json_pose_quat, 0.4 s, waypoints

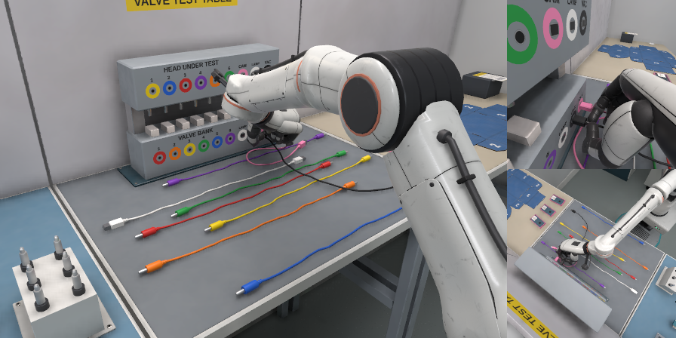R 889 -205 896, 54 -8 -84, 12 -98 17, 0, tips 22 57 154, 26 76 157, 9 61 98, -14 57 87, -30 57 78. Base. Camera 37 313 1312, 77 -45 -45, -49 -87 1
{"arm": {"position": [0.889, -0.205, 0.896], "rotation": [0.064, 0.954, 0.084, 0.279], "gripper": 0.000, "thumb": [0.022, 0.057, 0.154], "index": [0.026, 0.076, 0.157], "middle": [0.009, 0.061, 0.098], "ring": [-0.014, 0.057, 0.087], "little": [-0.030, 0.057, 0.078]}, "base": [0.000, 0.000, 0.000]}

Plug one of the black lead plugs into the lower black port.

{"arm": {"position": [0.895, -0.202, 0.900], "rotation": [0.065, 0.954, 0.088, 0.280], "thumb": [0.028, 0.078, 0.141], "index": [0.032, 0.053, 0.142], "middle": [0.009, 0.061, 0.091], "ring": [-0.014, 0.059, 0.081], "little": [-0.030, 0.058, 0.074]}, "base": [0.000, 0.000, 0.001]}
